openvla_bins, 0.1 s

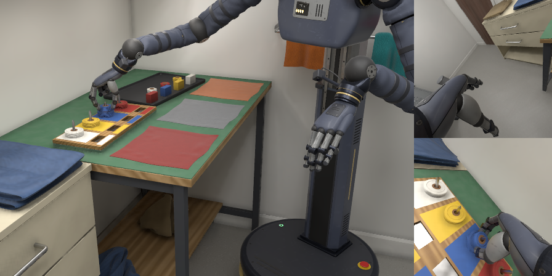R -355 -113 1689, 0 93 38, -100 0 -2, 32, tips 15 22 124, 23 69 125, 6 69 125, -10 43 56, -22 41 51. L 279 45 1166, 0 93 38, 71 -27 65, 96, tips 15 12 123, 21 -106 124, 4 -106 125, -13 -107 122, -28 -104 102. Base. Camera 596, 0 -93 -38

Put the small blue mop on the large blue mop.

128 128 128 128 128 128 47 128 128 128 128 128 128 128 128 128 128 128 128 128 128 128 128 128 128 128 128 128 255 128 128 128 128 128 128 128 128 128 128 128 128 128 128 128 128 128 128
